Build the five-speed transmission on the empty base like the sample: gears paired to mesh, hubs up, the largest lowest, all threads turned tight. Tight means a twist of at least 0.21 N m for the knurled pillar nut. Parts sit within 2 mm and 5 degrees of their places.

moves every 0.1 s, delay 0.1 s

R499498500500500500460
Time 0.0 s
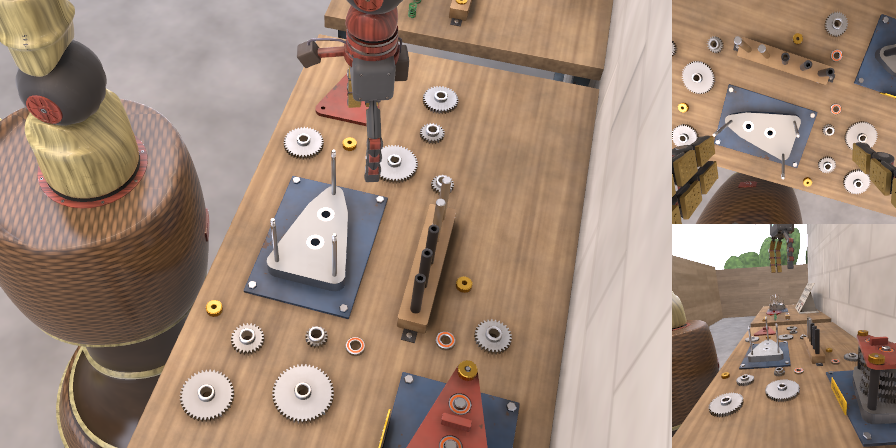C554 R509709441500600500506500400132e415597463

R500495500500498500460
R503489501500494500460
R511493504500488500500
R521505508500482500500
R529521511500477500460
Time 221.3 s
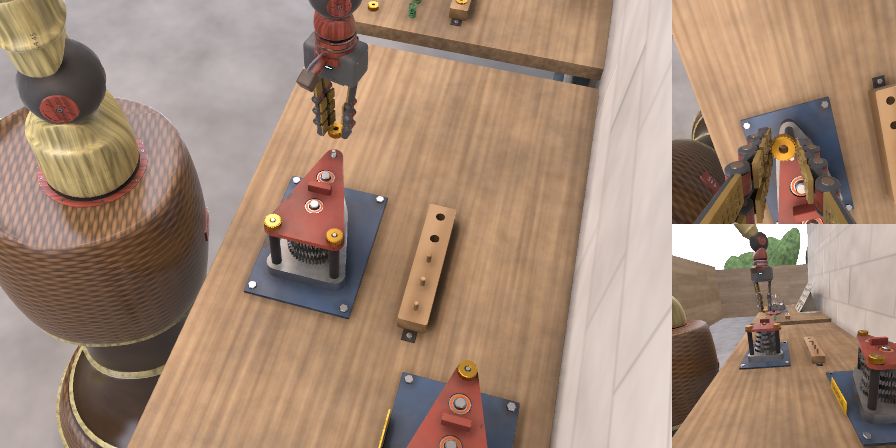C554 R498745483500600501589500455025e422603472

R498509491499489500500
R499507498
hold
hold
R498498499
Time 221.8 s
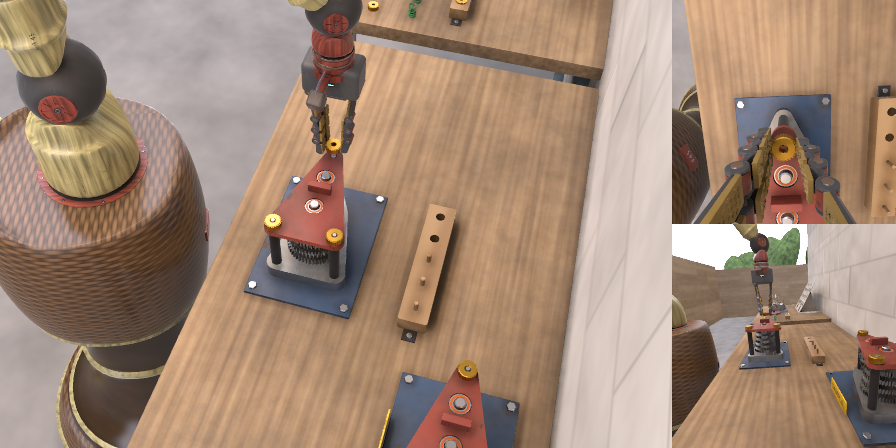C554 R497748478500600500596500472025e423604471

hold
hold
R500501499
R500503498
R499504498
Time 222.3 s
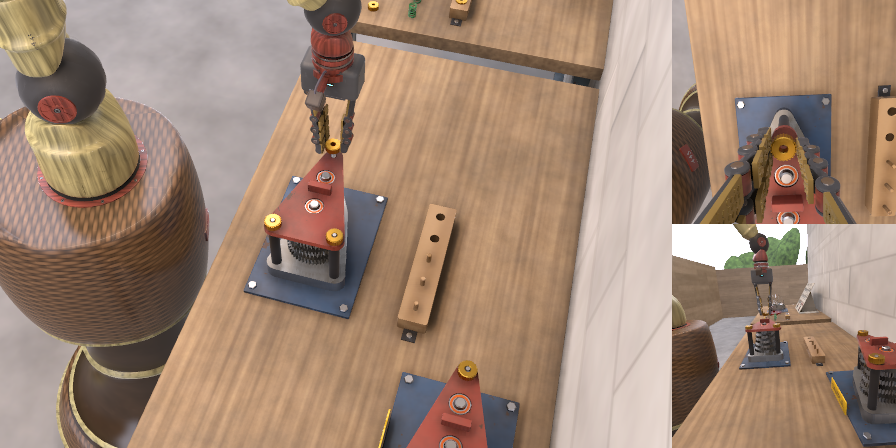C554 R497748478500600500596500472025e423604471

R499504499
R499505499
R499505499500503500500
R499503499500521500500
R499501499500541500500
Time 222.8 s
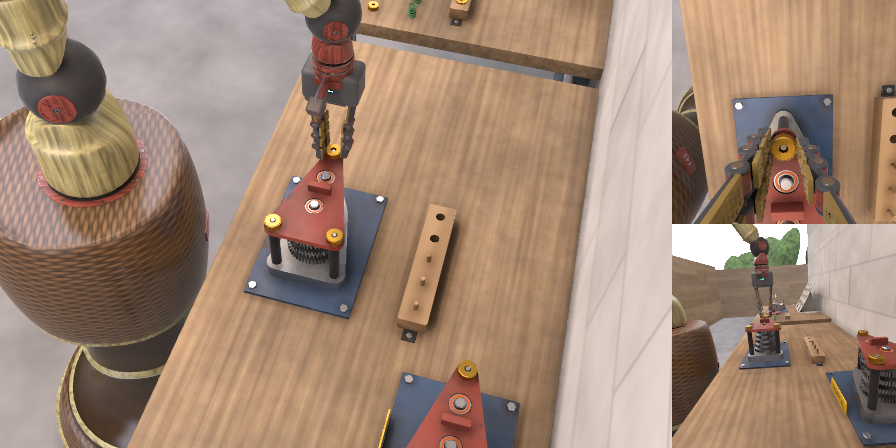C554 R497751478500600500596500470025e426605471

R499501499501553500500
R499501499501555500500
R499501499500555500500
R499501499500555500500
R499501499501556500500
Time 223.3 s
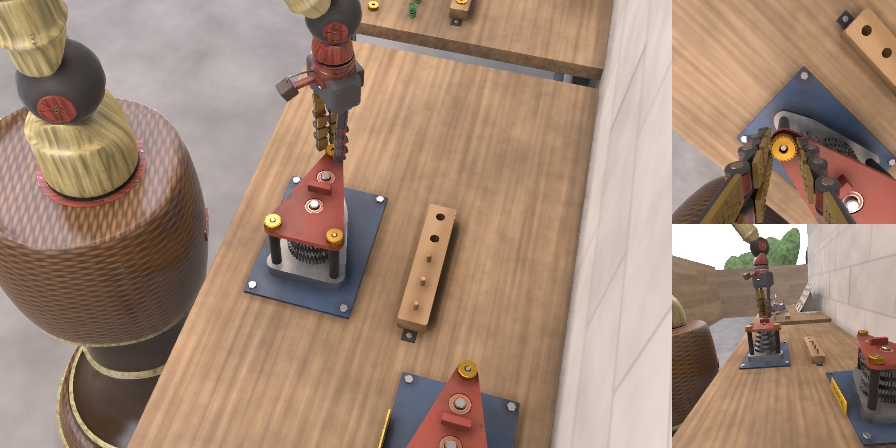C554 R497751478500600500540500408025e426605471

R499501499501552500500
R499501500500534500500
hold
hold
hold
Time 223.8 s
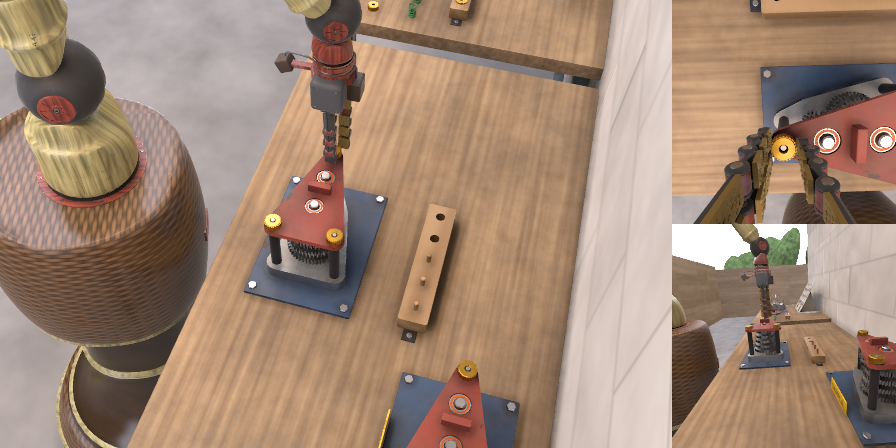C554 R497751478500600500473500404025e426605471

R499502500500501500510
R499502500500501500505
hold
hold
R499500499
hold
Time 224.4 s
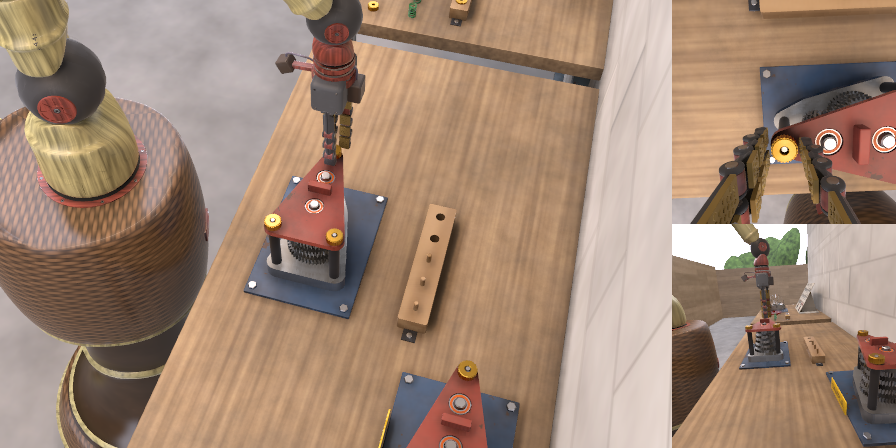C554 R497752478500600500472499404036e427605471

R497498496
R499498494
R510499491
R520499491
R514499496
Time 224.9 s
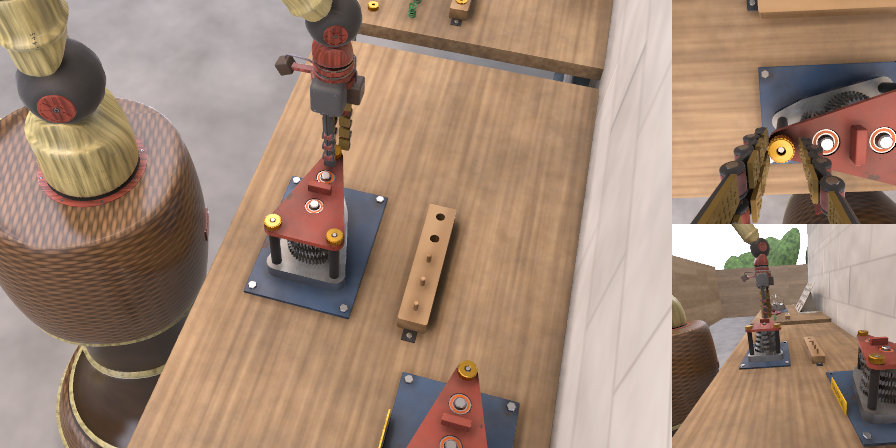C554 R498752477500600500472500404032e428606471

R498499504
R479498511500500499500
R469497514
R472498505
R485498496
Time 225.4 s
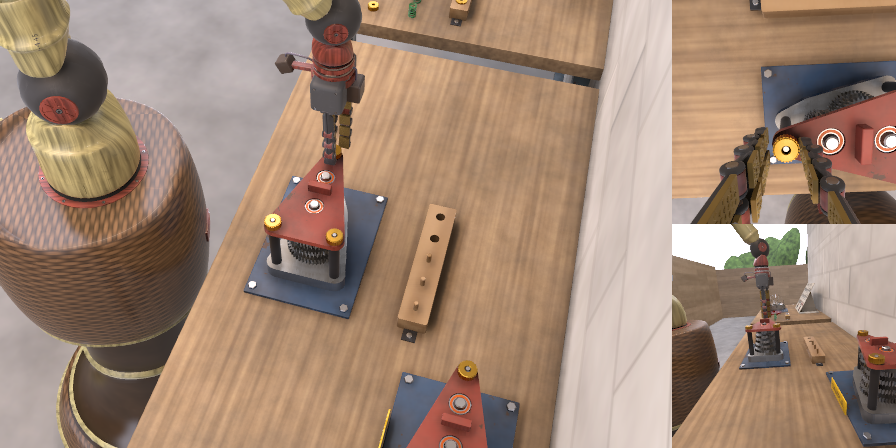C554 R495752479500600500472500404032e425605471

R505499491
R520499489
R529499487
R527499489
R513499496
